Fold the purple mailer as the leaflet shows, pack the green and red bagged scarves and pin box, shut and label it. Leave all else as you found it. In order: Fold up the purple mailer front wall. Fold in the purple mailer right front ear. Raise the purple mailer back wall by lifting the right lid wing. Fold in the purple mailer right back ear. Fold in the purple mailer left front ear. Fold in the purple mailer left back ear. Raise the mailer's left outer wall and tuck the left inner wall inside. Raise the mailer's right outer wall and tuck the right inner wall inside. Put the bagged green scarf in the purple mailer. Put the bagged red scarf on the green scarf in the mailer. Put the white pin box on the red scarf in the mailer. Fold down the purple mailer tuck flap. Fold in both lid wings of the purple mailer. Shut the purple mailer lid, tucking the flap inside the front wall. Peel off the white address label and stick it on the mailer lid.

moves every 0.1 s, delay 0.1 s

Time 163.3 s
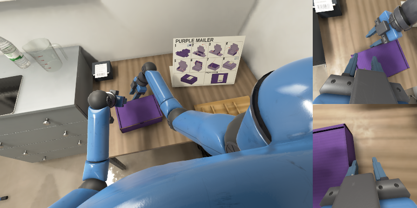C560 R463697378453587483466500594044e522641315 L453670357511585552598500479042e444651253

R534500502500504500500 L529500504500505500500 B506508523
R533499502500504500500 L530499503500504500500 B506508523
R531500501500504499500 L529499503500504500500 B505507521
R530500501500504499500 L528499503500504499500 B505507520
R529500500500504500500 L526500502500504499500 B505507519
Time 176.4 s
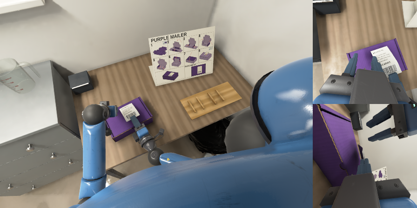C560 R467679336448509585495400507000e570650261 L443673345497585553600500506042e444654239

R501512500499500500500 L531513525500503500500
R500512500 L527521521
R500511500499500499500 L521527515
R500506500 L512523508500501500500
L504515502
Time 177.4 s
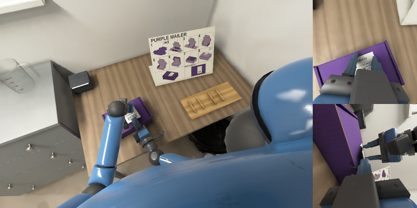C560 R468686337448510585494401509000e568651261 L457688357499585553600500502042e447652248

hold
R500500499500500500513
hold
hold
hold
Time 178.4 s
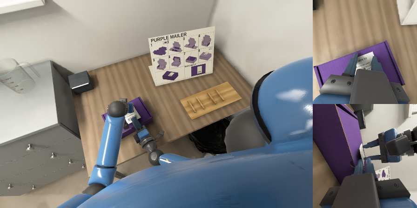C560 R467686337448510585494401509013e568651261 L457688357498585553600501502042e447652248

R506495491
R509493486
R510493485
R511492493497500499500
R513490504495500497500
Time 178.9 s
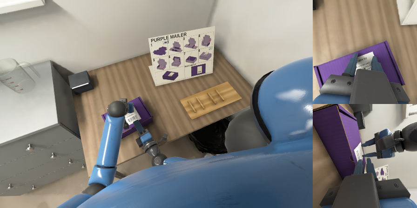C560 R472683331448511585494401510013e574649262 L457688357498584553600501502042e447652248

R521489513492500495500
R529489519490500494500
R528489517491500495500 L501501498
R521491513493500495500 L502498495
R517494511493500495500 L503495493
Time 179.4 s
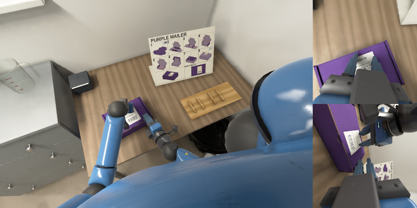C560 R485677338450529582485404525013e578644247 L457688356498585553600501502042e447652248

R516494510493500496500 L504492493
R517494510493500496500 L506494491
R518495511492500495500 L507498488
R518495511491500494500 L507501487
R519494512490499494500 L506504489
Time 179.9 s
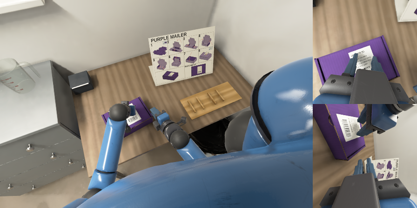C560 R494673344454544577477410538013e569643235 L460686351498585553600500502042e447653244

R524492515488499493500 L504510494
R528491517487500492500 L501510499
R529491518486500491500 L500506501
R524493515488499493500 L501500498
R512497508494500496500 L504494493
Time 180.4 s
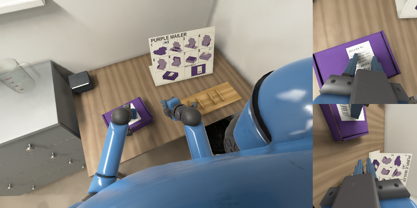C560 R508669353461567564465425557013e550649238 L462688349498585553600501502042e447654241

L508490487500500499500
L512494480
R500499498500500500500 L511502481
L505510490
R500500501 L501511499
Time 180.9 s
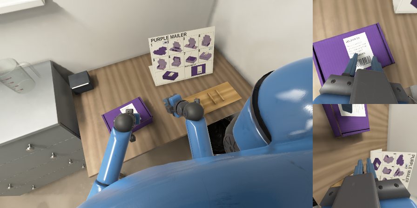C560 R510668353462569561464428559013e547650243 L467687341499585553600500502042e446655236

L500507501
hold
hold
R500500501500500500540 L493484497500500500517
R500500501500500500540 L484466492
R500500500500500500540 L470468484
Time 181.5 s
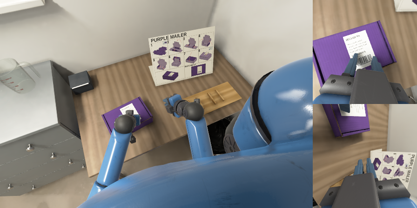C560 R510668353462569561464428559013e547650242 L465686340498585553600501502042e446655234

R500500499500500500540 L459481477
R500499499500500500536 L453488473
L452489473
R500500500 L453490473
L457491476
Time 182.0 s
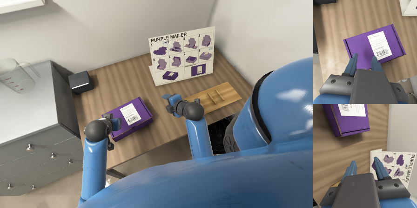C560 R510668354462569561464428559053e547650243 L444674328499585553600500502042e444655223

L473495485
hold
L499500500
hold
hold
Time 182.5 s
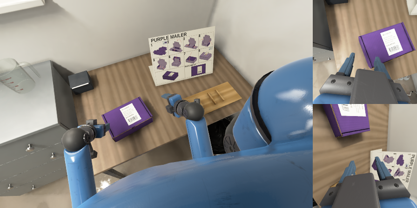C560 R510668353462569561464428559060e547650242 L432672321499585553600500502059e445655218

hold
hold
hold
hold
hold
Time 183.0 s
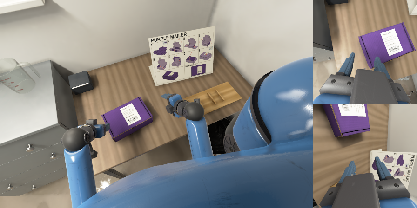C560 R510668353462569561464428559060e547650242 L432672321499585553600500502059e445655218

hold
hold
hold
hold
hold
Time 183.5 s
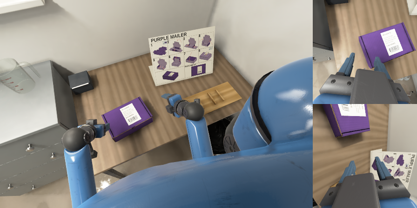C560 R510669353462569561464428559060e547650242 L432672321499585553600500502059e445655218

done
